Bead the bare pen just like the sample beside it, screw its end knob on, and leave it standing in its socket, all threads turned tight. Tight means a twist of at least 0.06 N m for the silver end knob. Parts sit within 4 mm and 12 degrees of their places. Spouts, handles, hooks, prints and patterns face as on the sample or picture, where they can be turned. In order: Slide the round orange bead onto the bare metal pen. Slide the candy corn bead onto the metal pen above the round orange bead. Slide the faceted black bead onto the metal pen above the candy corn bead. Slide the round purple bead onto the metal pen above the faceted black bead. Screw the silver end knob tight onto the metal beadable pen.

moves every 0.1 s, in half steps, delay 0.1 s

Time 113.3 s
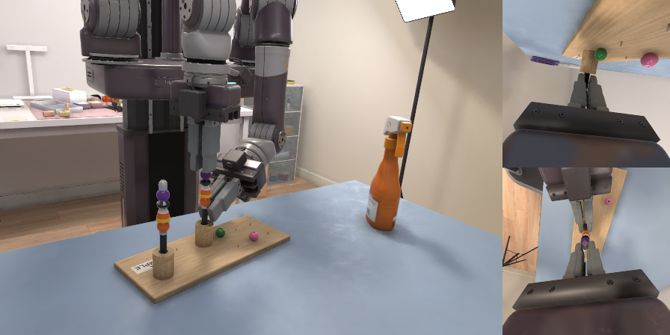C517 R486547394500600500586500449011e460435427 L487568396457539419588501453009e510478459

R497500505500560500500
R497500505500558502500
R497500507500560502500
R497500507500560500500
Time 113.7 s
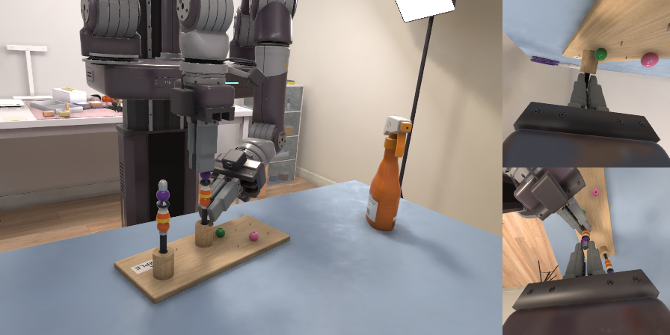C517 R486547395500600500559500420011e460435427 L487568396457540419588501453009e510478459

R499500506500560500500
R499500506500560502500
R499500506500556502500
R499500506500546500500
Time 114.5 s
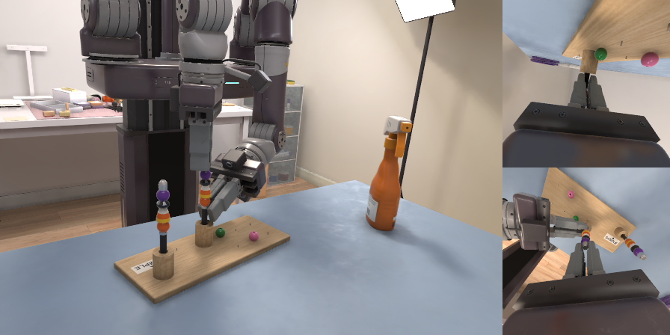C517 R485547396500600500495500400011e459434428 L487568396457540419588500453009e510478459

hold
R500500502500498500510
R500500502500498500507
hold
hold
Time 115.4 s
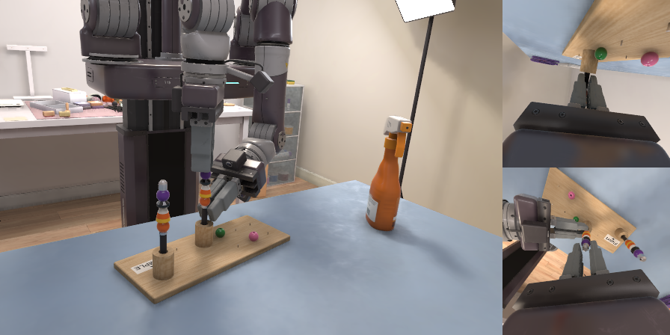C517 R486547396500600500496500400018e460435428 L487568396457539419588500453009e510478459

R504498501500452498500
R500498502502424498500
R498498502500406500500
R498498502500398500500
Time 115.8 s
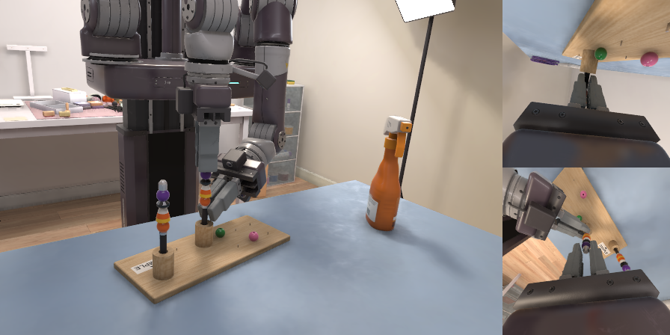C517 R487547396500600500540500408018e460435428 L487568396457539419588500453009e510478459

R498498502500396500500
R500498502500396498500
R501498504502396498500
R498498502500398500500
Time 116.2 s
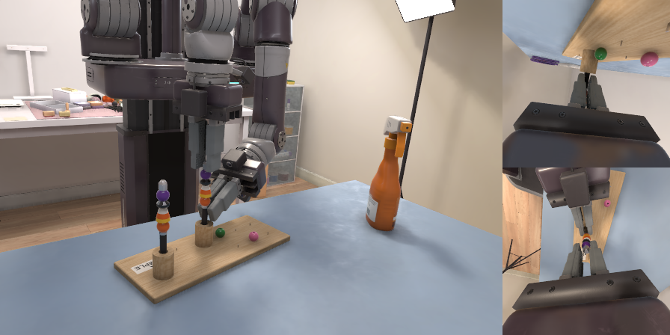C517 R487547396501600500596499474018e460435428 L487568396457539419588500453009e510478459

R498498502500398500500
R500498502500396500500
R500498502500394500500
R500498502500396500500
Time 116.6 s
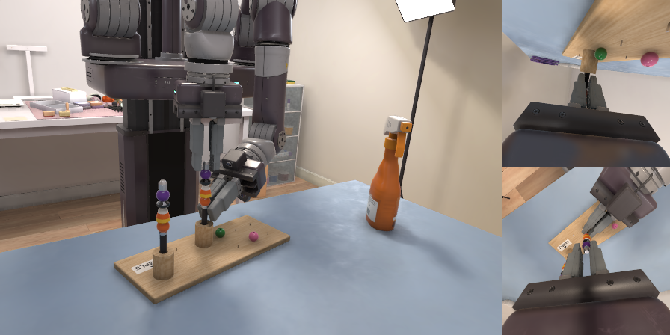C517 R487547396500600500591500541018e460435428 L487568396457539419588500453009e510478459

R500498502500396498500
R498498502500396498500
R498498502500398500500
R500498502500396500500
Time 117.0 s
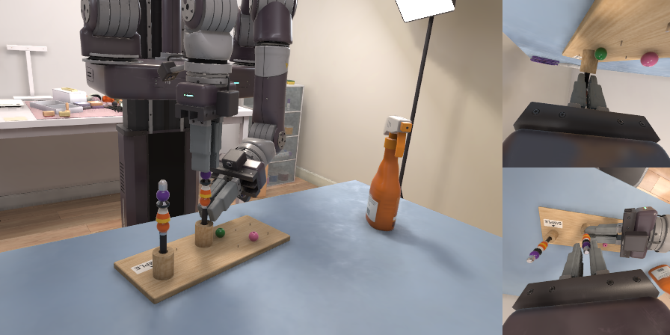C517 R487547396500600500534500594018e460435428 L487568396457539419588500453009e510478459

R500498502500396500500
R500498502500396500500
R500498502500396498500
R498498502500396498500
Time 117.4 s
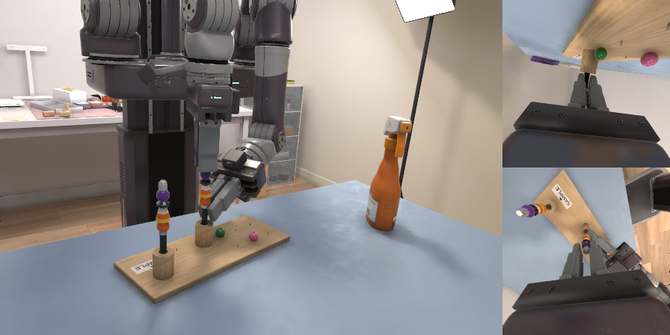C517 R487547396500600500457500590018e460435428 L487568396457539419588500453009e510478459

R498498502500396500500
R501498504500396500500
R501498504500396498500
R498498502500396498500
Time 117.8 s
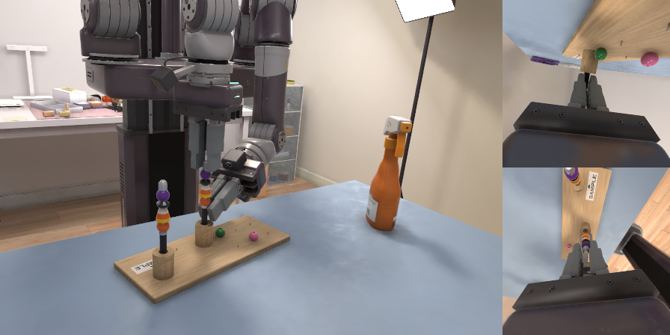C517 R487547396500600500405500532018e460435428 L487568396457539419588500453009e510478459

R498498502500400500500
R500498502500416500500
R500498502500438500500
R500498502500466500500
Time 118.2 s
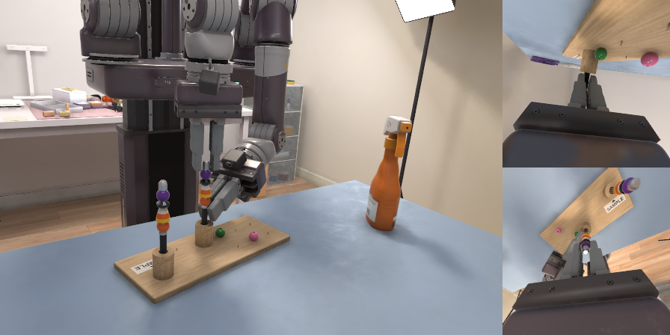C517 R487547396500600500407500464018e460435428 L487568396457539419588500453009e510478459

hold
hold
R498498502500502498490
hold
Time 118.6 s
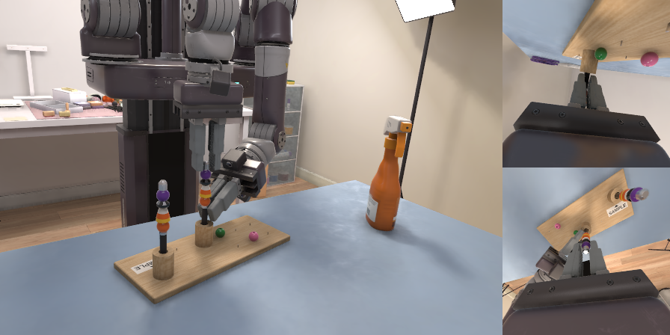C517 R487547396500600500410500456018e460435428 L487568396457539419588500453009e510478459

R498498502500500500500
hold
hold
hold
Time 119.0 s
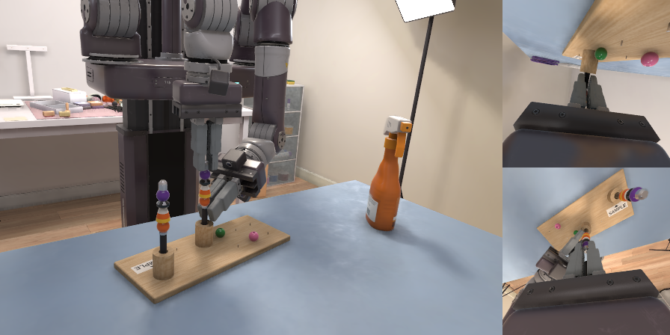C517 R487547396500600500410500455010e460435428 L487568396457539419588500453009e510478459

hold
R501498504500500500496
hold
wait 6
R501500504500526500500
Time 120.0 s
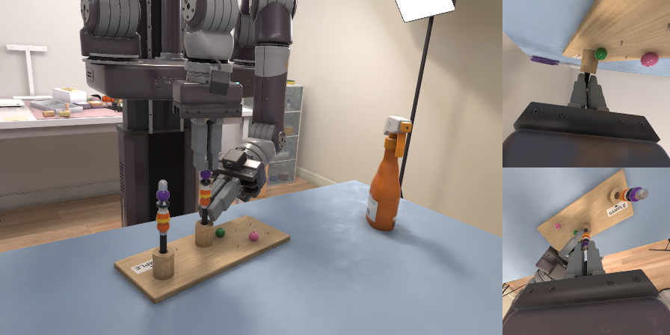C517 R487547396500600500410500455011e460435428 L487568396457539419588500453009e510478459

R501500504500554500500
R501500504500580500500
R498500502500598500500
R498498502500606500500
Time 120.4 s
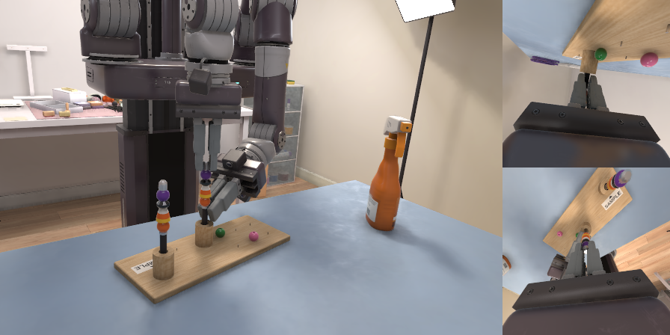C517 R487547396500600500400500491011e460435429 L487568396457539419588500453009e510479459

R498498502500608502500
R501500504500608502500
R501500504500606502500
R498500502500608502500
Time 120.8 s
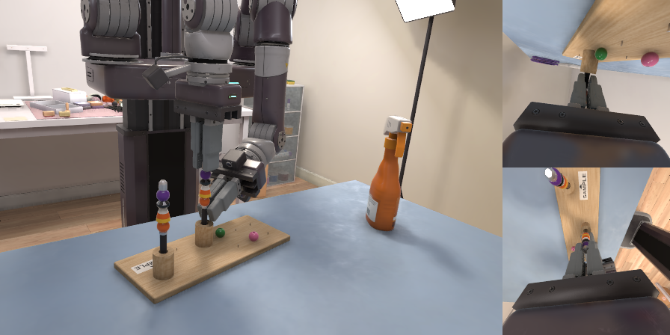C517 R487547396501600500426501567011e460435429 L487568396457539419588500453009e510478459

R498500502500610502500
R498498502500608502500
R499500504500606502500
R499500504500606502500
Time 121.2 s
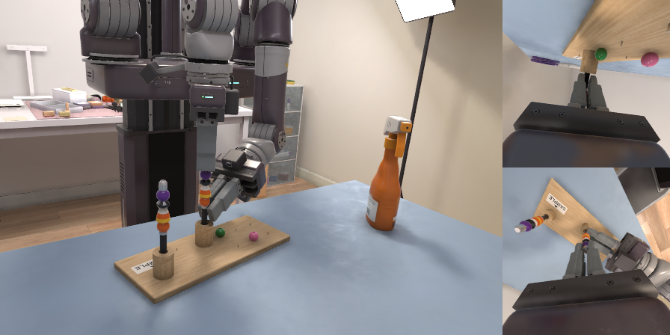C517 R487547396500600499500501600011e460435429 L487568396457539419588500453009e510478459

R498500502500608502500
R498500502500608500500
R498498502500608500500
R499498504500608502500
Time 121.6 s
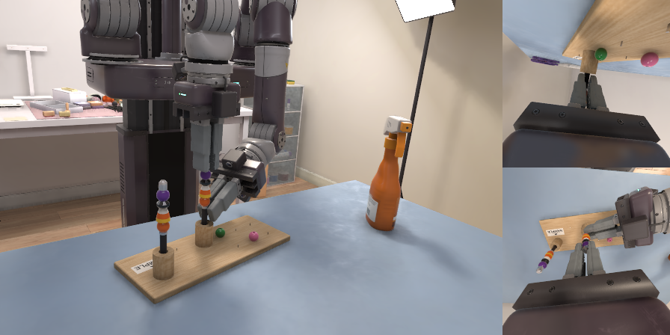C517 R487547396500600500573500568011e460436429 L487568396457539419588500453009e510478459

R501500504500608502500
R500500502500608500500 L500498500500500500500
R498500502500608500500
R498498502500608502500
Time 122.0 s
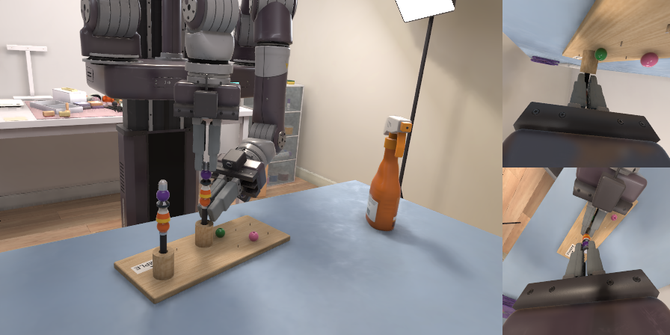C517 R487547396501600500598499481011e460436429 L487568396457539419588500453009e510478459

R498498502500608502500
R498500502500608502500
R499500504500608502500
R499500504500608502500
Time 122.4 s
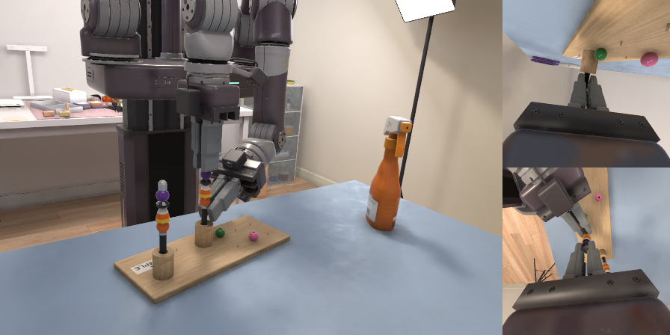C517 R487547396501600500553500415011e460436429 L487568396457540419588500453009e510478459

R499498504500606502500
R498498502500608502500
R500500502500604502500
R500500502500588502500
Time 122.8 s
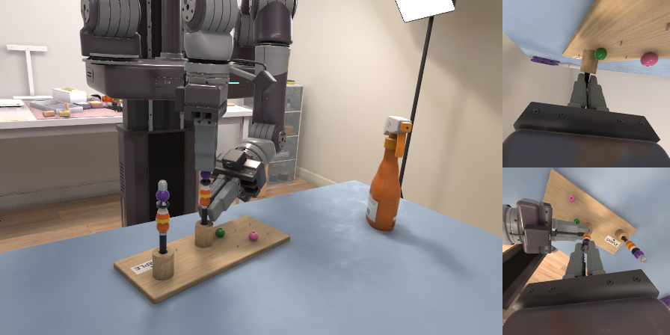C517 R487547396501600500484500401011e460436429 L487568396457540419588500453009e510478459

R500500502500566500500
R498498502500536500500
hold
hold
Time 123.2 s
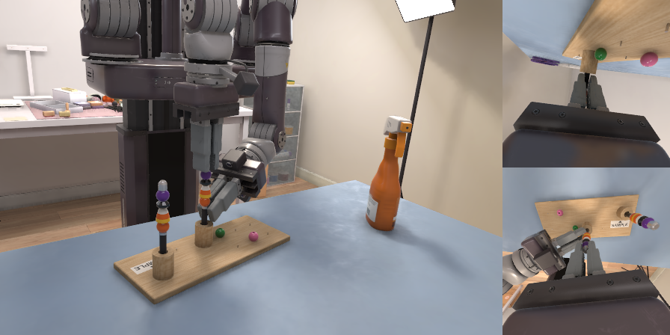C517 R487547396501600500438501422011e460436429 L487568396457540419588500453009e510478459

R501500504500500500510
R501500504500500500507
R500498502
hold
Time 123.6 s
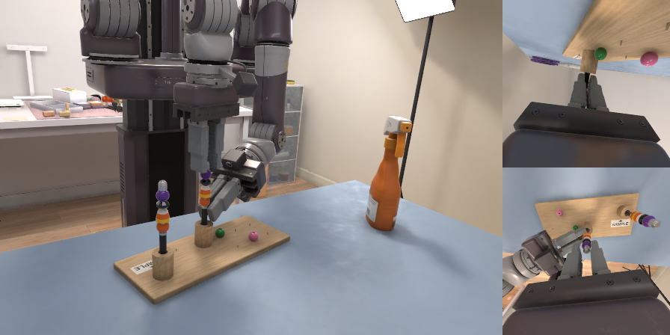C517 R487547396501600500438501422018e460436429 L487568396457539419588500453009e510478459

R498498502498496500500
R498498502498474500500
R500496502500448500500
R500496502500422500500
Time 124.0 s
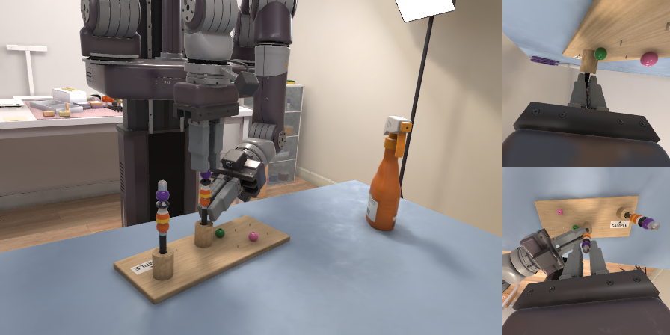C517 R487547396500600499444500417018e460436429 L487568396457539419588500453009e510478459

R500498502500402500500
R500500502500394500500
R500498502502392500500
R500498502502392498500
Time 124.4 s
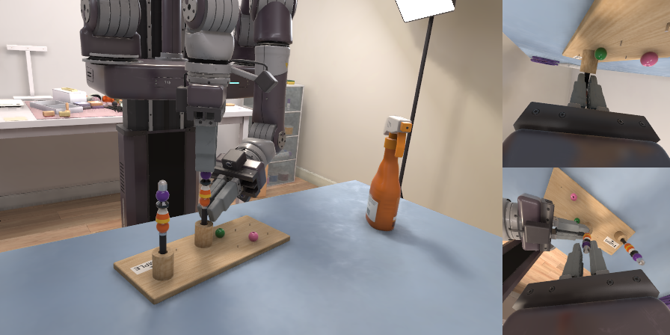C517 R487547396500600500510500401018e460436429 L487568396457539419588500453009e510478459

R500498502500392498500
R498498502500392498500
R498498502500392500500
R500498502500392500500
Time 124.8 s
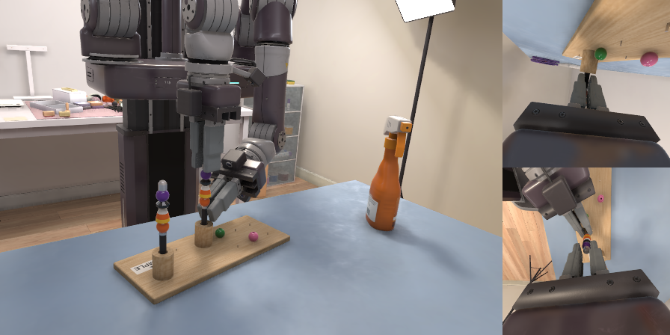C517 R487547396500600500586500449018e460436429 L487568396457539419588500453009e510478459

R500498502500392500500
R500498502500392498500
R500498502500392498500
R498498502500392500500
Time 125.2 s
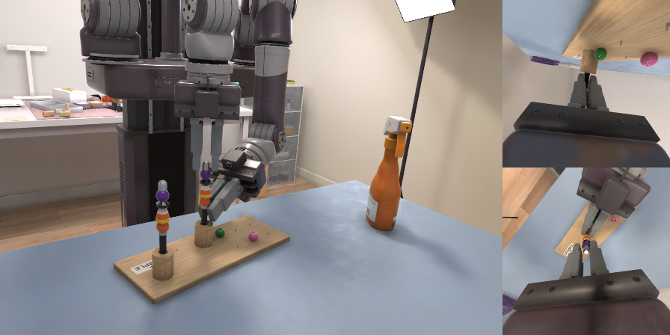C517 R487547396501600500596499529018e460436429 L487568396457539419588500453009e510478459

R498498502500392500500
R500498502500392500500
R500498502500390500500
R499498504500392500500
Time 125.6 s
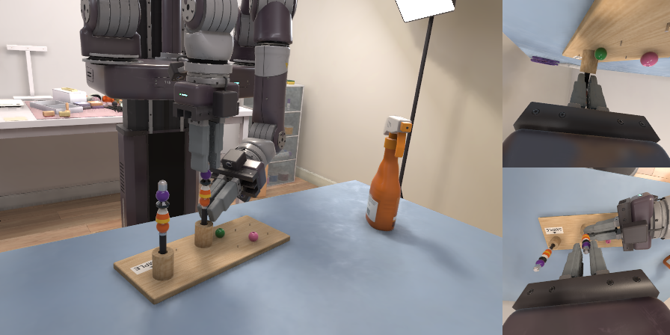C517 R487547396500600500552500586018e460436429 L487568396457539419588500453009e510478459

R499498504500394500500
R500498502500394498500
R500498502500392498500
R500498502500392500500
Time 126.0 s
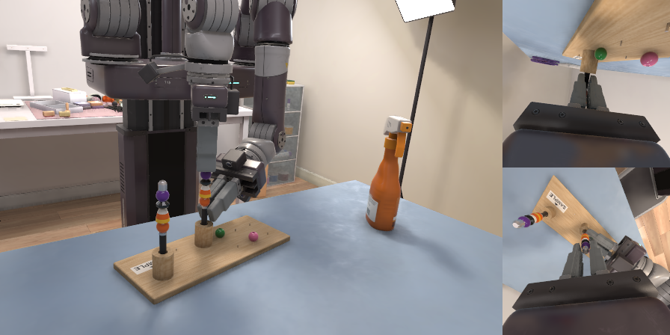C517 R487547396501600500463500593018e460436429 L487568396457539419588500453009e510478459

R500498502500392500500
R500498502500392498500
R498498502500392498500
R498498502500392500500
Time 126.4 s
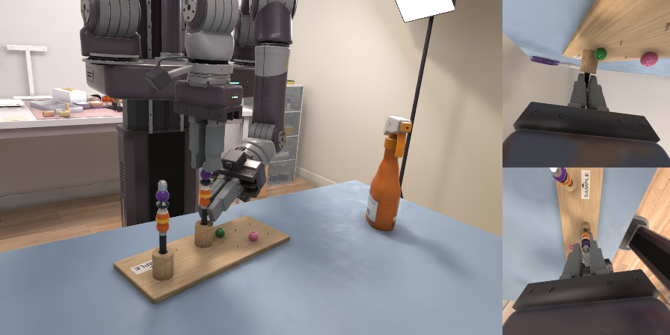C517 R487547396500600500410500544018e460436429 L487568396457539419588500453009e510478459

R500498502500396500500
R500498502500412498500
R500498502500434498500
R498498502500464500500
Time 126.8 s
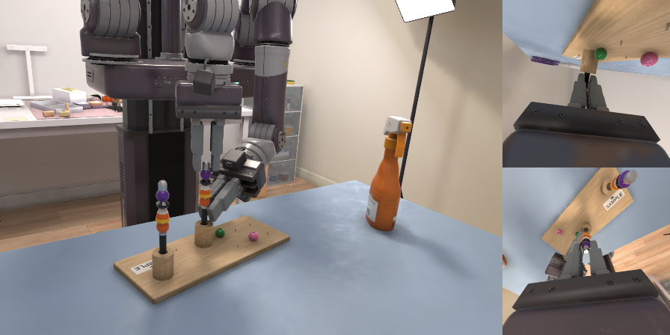C517 R487547396500600500406500465018e460436429 L487568396457539419588500453009e510478459

hold
R500498502
R500498502500500500490
hold
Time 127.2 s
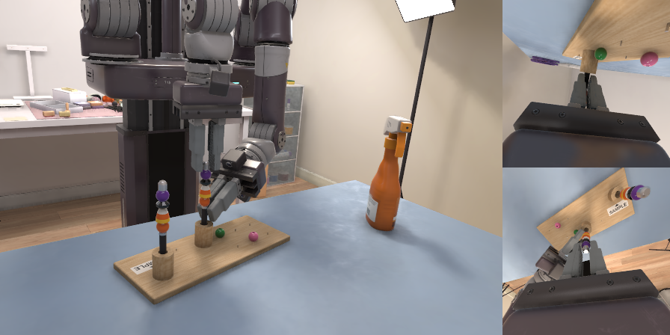C517 R487547396500600500410500455018e460436429 L487568396457539419588500453009e510478459

hold
hold
R500498502500500500496
hold
R500498502500500500504
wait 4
R498498502498526500500
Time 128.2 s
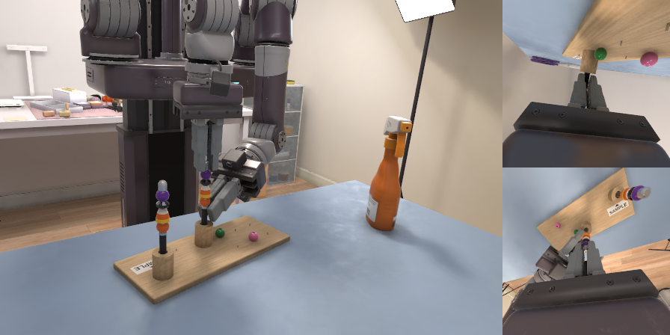C517 R487547396500600500411500455010e460436429 L487568396457539419588500453009e510478459

R498498502498554500500
R500500502500580500500
R500500502500600500500
R498498502498606502500
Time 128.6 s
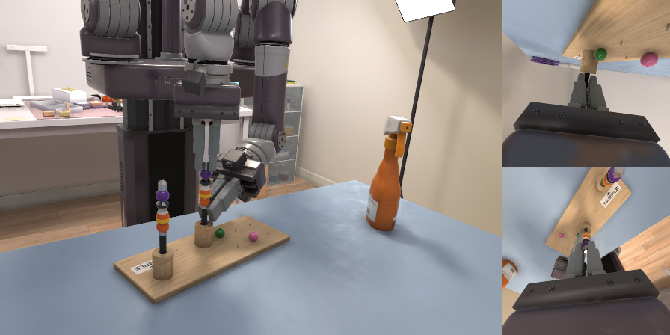C517 R487547396501600500400501501010e460436429 L487568396457540419588500453009e510478459

R498498502500606502500
R499498504500608502500
R498500502500608502500
R498500502500610502500
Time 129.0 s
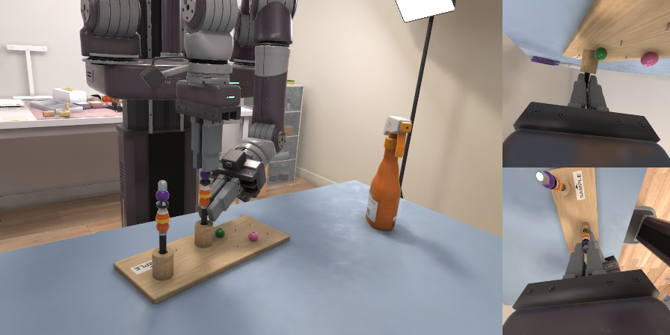C517 R487547396501600499433501574010e459436429 L487568396457539419588500453009e510478459

R499498504500608502500
R499498504500608502500
R499498504500608502500
R499500504500610502500
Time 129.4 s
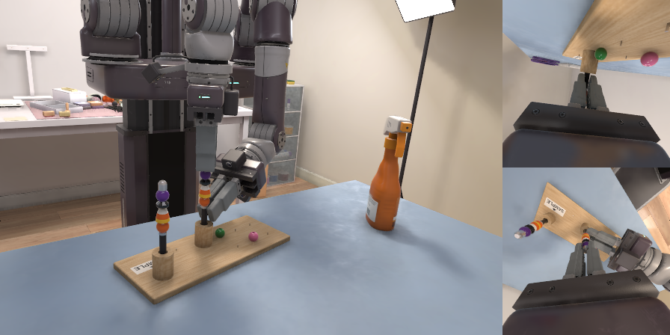C517 R487547396500600499510501600010e460436429 L487568396457539419588500453009e510478459

R499500504500608500500
R498498502502608500500
R498498502502608502500
R498498502500608502500
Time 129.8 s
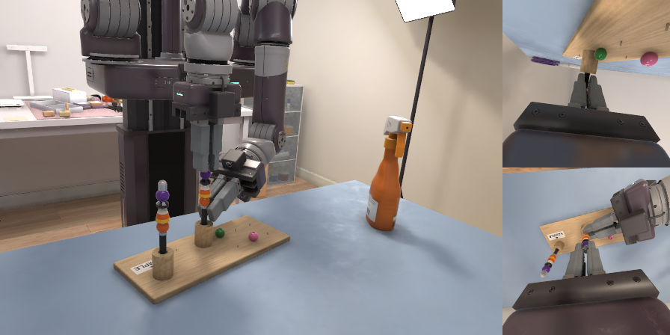C517 R487547396500600500580500560010e459436429 L487568396457539419588500453009e510478459

R500500502500608500500
R501498504500608500500
R498498502500608502500
R498498502500608502500
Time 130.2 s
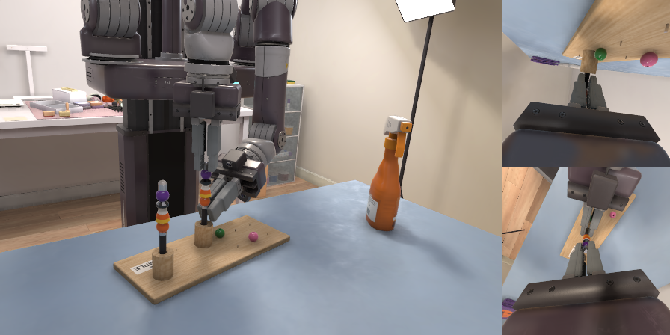C517 R487547396501600500598499482010e459436429 L487568396457539419588500453009e510478459

R498500502500608502500 L500498502
R498498502498608502500
R498498502498608502500
R501498504500608502500
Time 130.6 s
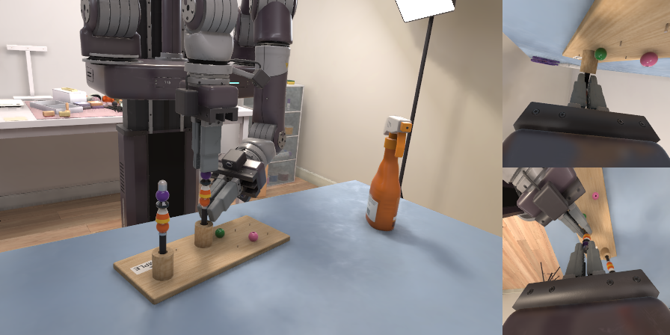C517 R487547396500600500553500415010e459436429 L487568396457539419588500453009e510478459

R500498502500608500500
R500500502500608500500
R498498502500606502500
R498498502500586502500
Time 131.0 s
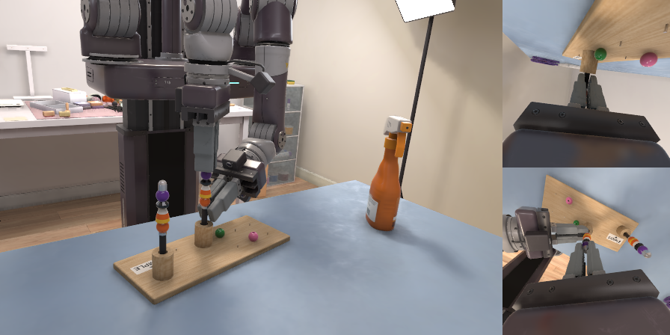C517 R487547396501600500473500404010e459436429 L487568396457540419588500453009e510478459

R500498502500566502500
R500498502498536500500
hold
hold
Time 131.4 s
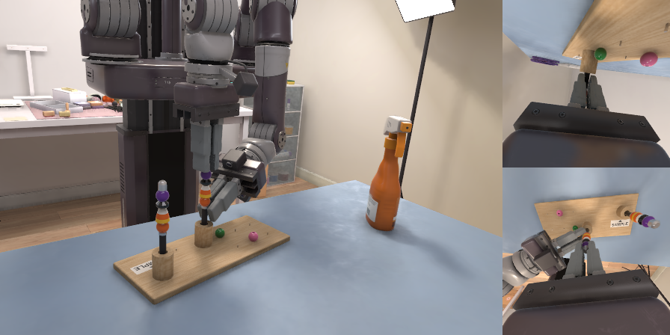C517 R487547396500600500437500422010e459436429 L487568396457539419588500453009e510478459

R500498502500500500500
R500498502500500500510
R500498502500500500507
R498498502500496500500
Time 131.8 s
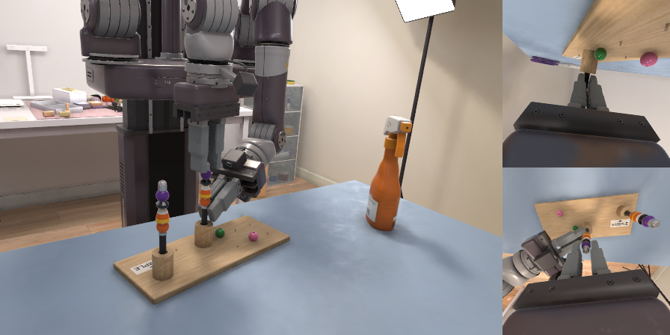C517 R487547396500600500437500422020e459436429 L487568396457539419588500453009e510478459

R498498502500474500500
R501498504500448500500
R501498504500422500500
R498498502500402500500
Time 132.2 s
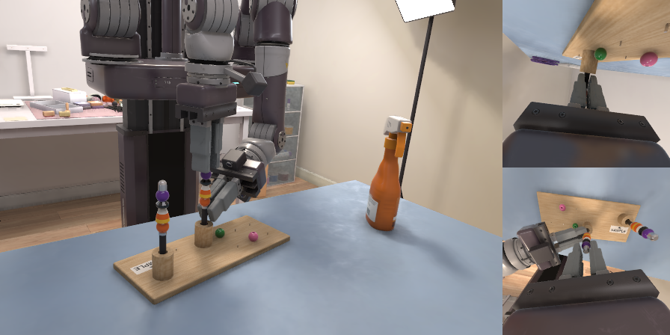C517 R487547396500600500461500408017e460436429 L487568396457539419588500453009e510478459

R498498502500392498500
R500498502500390498500
R500498502500392500500
R500498502500392500500
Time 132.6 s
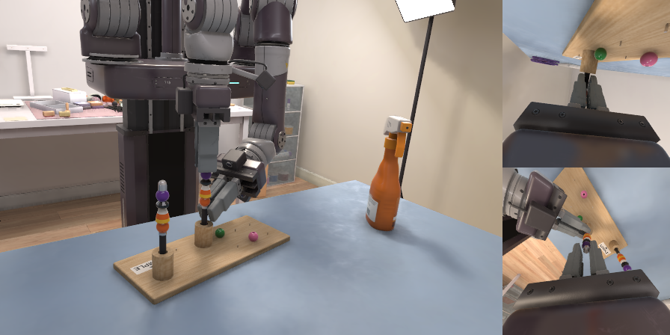C517 R487547396500600499550499413017e459436429 L487568396457539419588500453009e510478459

R500498502502392500500
R498498502502392500500
R499498504500392498500
R501498504500392498500
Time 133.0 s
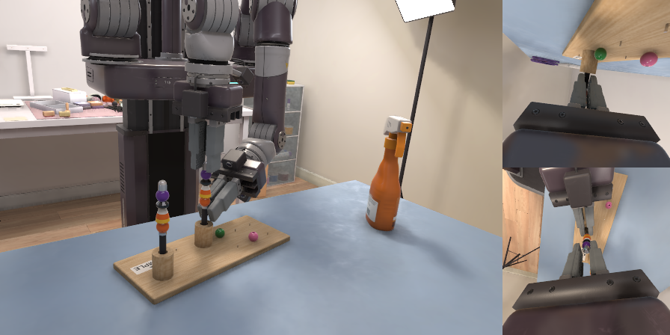C517 R487547396500600500595500468017e459437429 L487568396457539419588500453009e510478459

R500498502500392500500
R500498502500392500500
R500498502500392500500
R498498502500392500500
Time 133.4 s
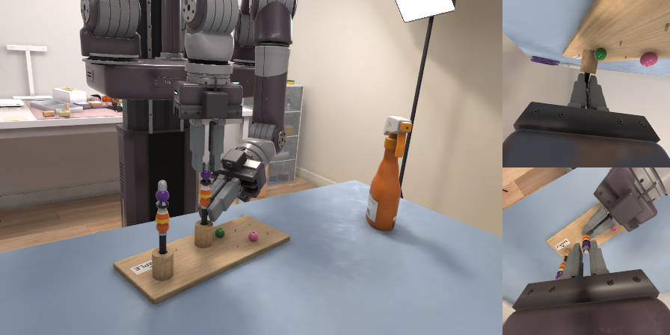C517 R487547396500600500587500549017e459437429 L487568396457539419588500453009e510478459

R498498502500392498500
R500498502500390498500
R500498502500390500500
R500498502500392500500
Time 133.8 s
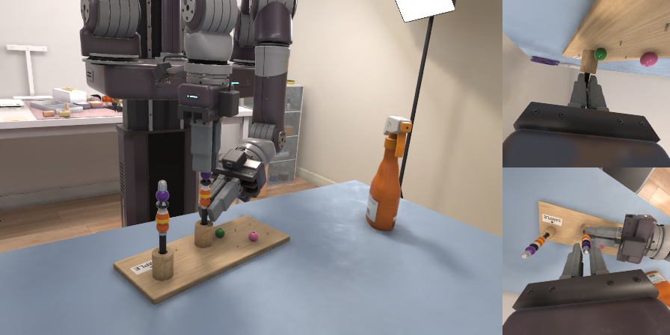C517 R487547396500600500523500597017e459436430 L487568396457539419588500453009e510478459

R500498502500392500500
R498498502500392500500
R498498502500390498500
R500498502500392498500
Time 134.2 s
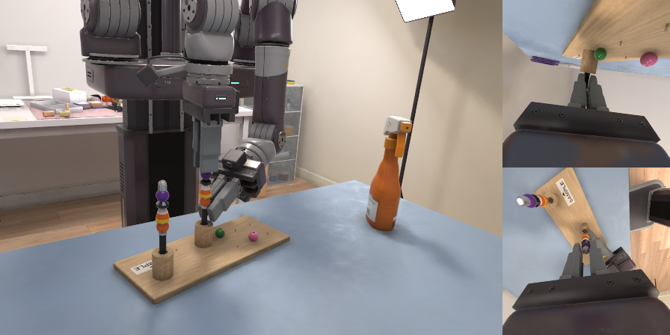C517 R487547396500600500443500583017e459437429 L487568396457539419588500453009e510478459

R500498502500392500500
R500498502500392500500
R500498502500392498500
R501498504500394498500
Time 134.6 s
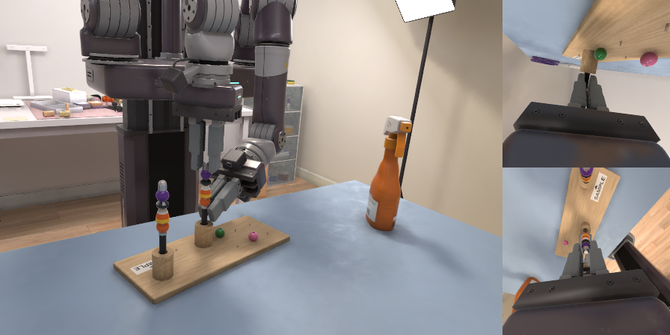C517 R487547396500600500401500514017e459437429 L487568396457539419588500453009e510478459

R499498504500412500500
R498498502500436500500
R500498502500464498500
hold
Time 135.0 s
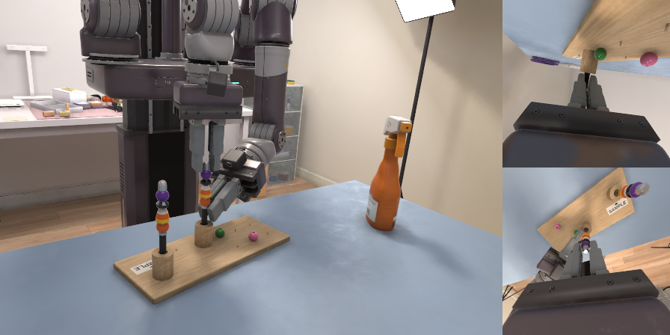C517 R487547396500600500410500456017e459437430 L487568396457539419588500453009e510478459

R500498502500500500500
R500498502500502500490
R500498502500500500500
hold
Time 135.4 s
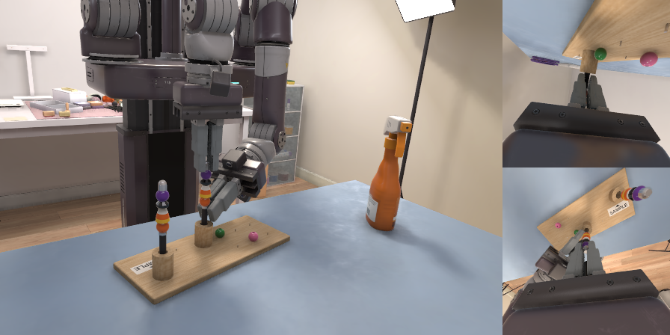C517 R487547396500600500411500454011e459437430 L487568396457539419588500453009e510478459

hold
R498498502500500500496
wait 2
R500498502500526500500
R500498502500554500500
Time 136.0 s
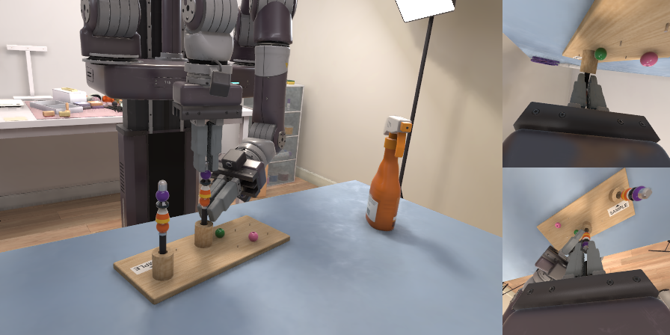C517 R487547396501600500410501457011e459437429 L487568396457540419588500453009e510478459

R498498502498580502500
R498498502498598502500
R498498502500604502500
R498498502500606502500
